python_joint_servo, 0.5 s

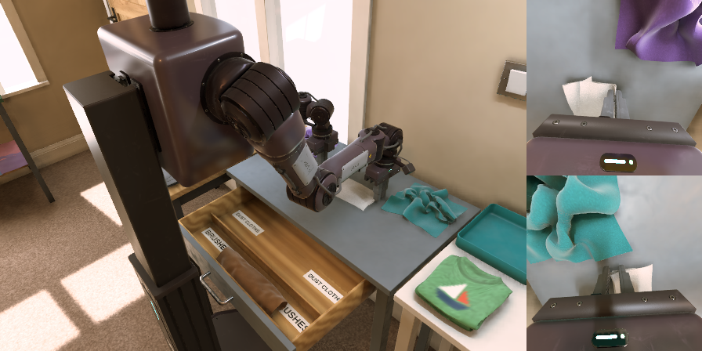R joints 23 -6 -11 61 12 -87 -90, 554 -130 821, -4 0 -100, -100 0 4, 16. L joints 28 1 -12 57 -50 -82 -30, 545 113 822, -1 -1 -100, 100 0 -1, 3. Torso joints 847. Base. Camera -241 -682 1613, 45 67 -59, 79 -61 -10
right.servo_j([0.410, -0.102, -0.191, 1.067, 0.208, -1.521, -1.565])
right.gripper.move(0.016)
left.servo_j([0.490, 0.009, -0.206, 0.990, -0.880, -1.424, -0.517])
left.gripper.move(0.003)
torso.move(0.847)
base.move(0.000, 0.000, 0.000)

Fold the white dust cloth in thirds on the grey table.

right.servo_j([0.407, -0.102, -0.192, 1.070, 0.208, -1.518, -1.564])
right.gripper.move(0.007)
left.servo_j([0.490, 0.009, -0.207, 0.989, -0.880, -1.423, -0.518])
left.gripper.move(0.004)
